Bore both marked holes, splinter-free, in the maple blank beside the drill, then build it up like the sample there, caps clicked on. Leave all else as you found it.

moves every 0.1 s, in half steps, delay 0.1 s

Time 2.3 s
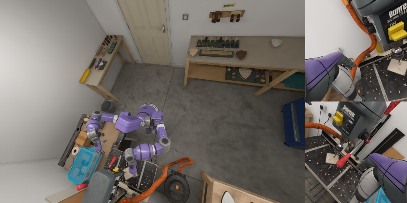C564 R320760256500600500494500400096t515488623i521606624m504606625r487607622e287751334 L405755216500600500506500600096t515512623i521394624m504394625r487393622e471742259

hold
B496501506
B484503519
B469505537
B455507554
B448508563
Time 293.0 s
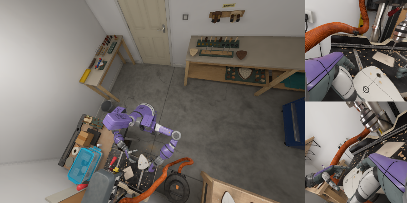C564 R380823231595528488486503401096t515487623i522605624m504606625r487607621e296850310 L411831207435574514521500598071t516512623i515396624m506457575r490460566e497790281

Re588552520
Re594544519
Re600538517
R508500509490494502500t500505501i499490501m500494500r500495500e569524518 L502490500497500497500t500490502i500505501
R520498524471482506500t500510501i499485501m500489500r500489500e511510520 L503470497491500488500
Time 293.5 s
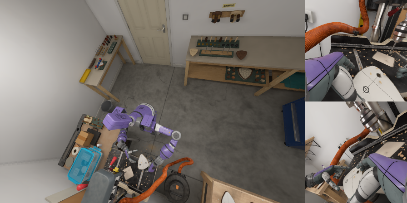C564 R380823231595527488487502401096t515488623i522605624m504606625r487607621e315860314 L411831207435575514521500598070t516512623i515396624m506457575r490460566e497790281

R531496540451474509500t500512501i500485501m500487500r500488500e473504526 L505450495485500479500i500505500
R537496549437474510500t500514500i500487500m500488500r500488500 L505438493482500471500i500500499
R537494549428482507500t500513500i500488500m500488500r500488500 L507432492479500468500
R534494542423492504500t500513500i500495500m500488500r500488500 L507430494479500468500
R530498532423504504500t500506500i500496500m500494500r500494500 L507432494481498467500i500496498
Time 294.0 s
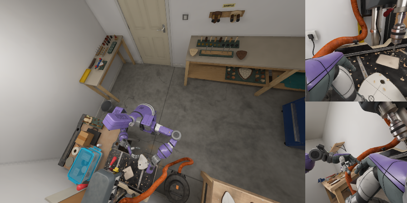C564 R389822242595530490506453412062t515507624i521582625m504587625r487588622e312862321 L414817205453588501522510597055t516502625i515407627m506457575r490460566e496789280

R526502525425514504500t500505500i500498500m500495500r500495500 L507434494481498469500i500496498
R520502518433522502500t500501500m499500500r500496500 L507438492482500471500i500493498
R513506505445530502500t500499500m500499500r500499500e421458468 L505446493482500475500t500495501i500497500m500500498r500500499
R505512497456534503500t500501500r500498500e436458459 L503456495485500477500t500500499i500494498m500499500r500500501
R501516496460538505500t500505500i500497500m500498500r500499500e475482481 L503458495485500479500i500498499
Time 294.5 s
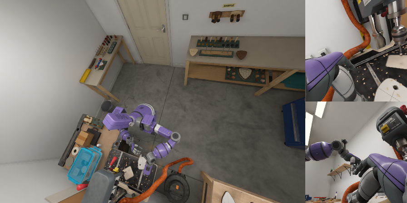C564 R394823245589519459497412453053t515512624i521580625m504582625r487581622e300858323 L416801203477596485525521595055t516500625i515404627m506457574r490460565e494784275

R502518500459546507500t500502500i500499500m500499500 L505456497487500478500t500503499i500500499m500500501r500500501
R500526498457558511500t500506500i500497500m500498500 L505456497487500478500t500496501i500504501m500500499r500500499
R495536497460568515500t500499500i500501500 L502472498491500486500t500500501i500501500m500501500r500500499
R490542494469570517500 L500490498
R490544494479564517500
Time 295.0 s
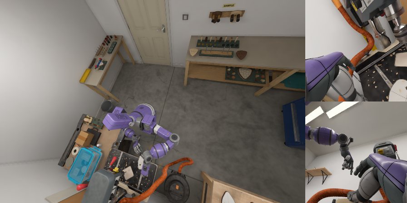C564 R391830243551503414494400493048t515515624i521578625m504579625r487580622e310863331 L418792202493597475529526592055t516501625i515405626m506457574r490460566e491779270

R491542496487556515500e564520539
R494526499494534510500e537510521
Re512502508 L500500500
hold
hold
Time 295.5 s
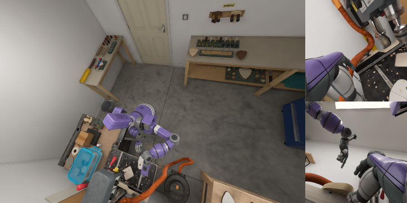C564 R389836242527500404500400500049t515514624i521579625m504579625r487580622e319866336 L418792202492597475529526592056t516502625i515404626m506457574r490460566e491779270

hold
hold
R502500500
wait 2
R502500498
R506500478
R512500459t500503500i500497500m500497500r500497500
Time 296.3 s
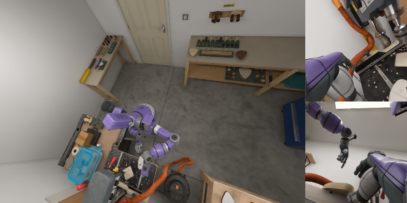C564 R390836242527500404500400500049t515514624i521579625m504579625r487580622e319866336 L418792202492597475529526592056t516502625i515404626m506457574r490460566e491779270

R515498448t500505500m500499500
R515500448t501516498i500492499m500496499
R511500457t500503500i500498500m500499500
R509500467t500497500i500501500
R506500482
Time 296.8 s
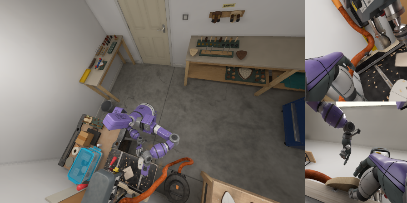C564 R393836230527500404500400500034t516525623i521573625m504576625r488577622e325865326 L418792201492597475529526592056t516502625i515404626m506457574r490460566e491779270

R503500493
hold
Rt500502500i500498500m500498500r500497500
Rt500504500i500496500m500495500r500495500
Rr500495500
Rt500504500i500496500m500495500r500495500
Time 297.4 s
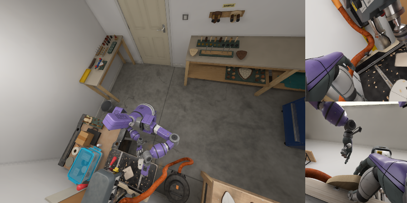C564 R394836227527500404500400500038t515520624i521573625m504574625r488574622e326865324 L418792202492597475529526592056t516502625i515404626m506457574r490460566e491779270

Rt500503500i500496500m500495500r500495500
Rt500503500i500496500m500495500r500495500
Rt500503500i500496500m500495500r500495500
Rt500503500i500496500m500495500r500495500
Rt500503500i500496500m500495500r500495500
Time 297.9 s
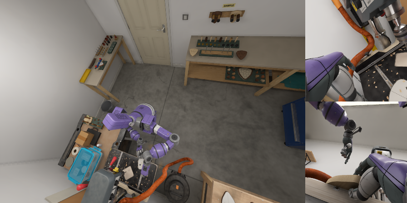C564 R394836227527500404500400500028t515524624i521568625m504567625r488567622e326865324 L418792202492597475529526592056t516502625i515404626m506457574r490460566e491779270

Rt500504500i500496500m500495500r500495500
Ri500496500m500495500r500495500
Rt500504500i500496500m500495500r500495500
Rt500499500i500496500m500495500r500499500
Ri500496500m500501500
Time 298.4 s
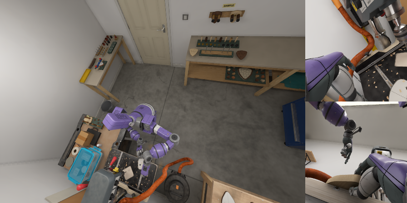C564 R394836227527500404500400500018t515527624i521562625m504560625r487560622e326865325 L418792202492597475529526592056t516502625i515404626m506457574r490460566e491779270

Ri500496501m500501500
Ri500496500
Ri500494500
Rt500509499i500495498m500497499r500499499
Rt502522494i499489495m500494497r500497499
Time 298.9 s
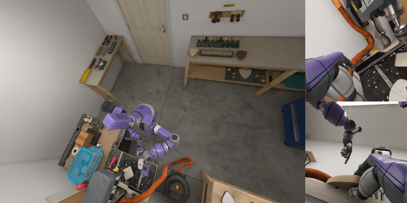C564 R394836227527500404500400500018t515526624i521557626m504560626r487560622e326865324 L418792202492597475529526592056t516502625i515404626m506457574r490460566e491779270

Rt503534487i499483491m500490495r500496499
Rt504535485i499480491r501496499
Rt504535485i499479491m501490496r501495498
hold
Rt503533486i500477490
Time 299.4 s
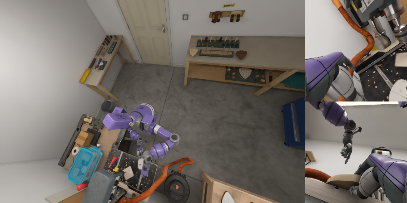C564 R394836227527500404500400500013t515530624i518558626m504558625r488558621e326865324 L418792202492597475529526592056t516502625i515404626m506457574r490460566e491779270

hold
R500498498
R499476496500500500500
R496454491498502502500
R489448476498504511500
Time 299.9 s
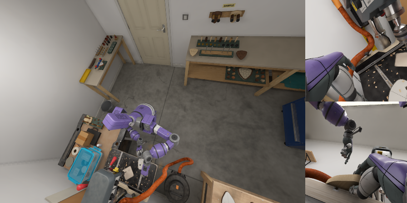C564 R394834227527500404500400500013t516529624i523557626m504558625r488558621e326865324 L418792202492597475529526592056t516502625i515404626m506457574r490460566e491779270

R482454457496508519500
R473456434492514530500e498488453
R468456417490518541500e497482439
R467458415490520549500e502480442
R471466422491522553500e510482453
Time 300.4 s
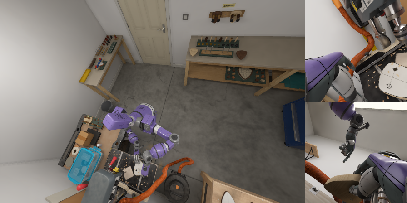C564 R387821211516501401527404504013t516529624i523557626m504558625r488558621e328862313 L418792201492597475529526592056t516502625i515404626m506457574r490460566e491779270

R479478443492522557500e520490471
R488490464495522560500
R495498478497520562500
R499500488499518560500
R501502494501518559500e535498503
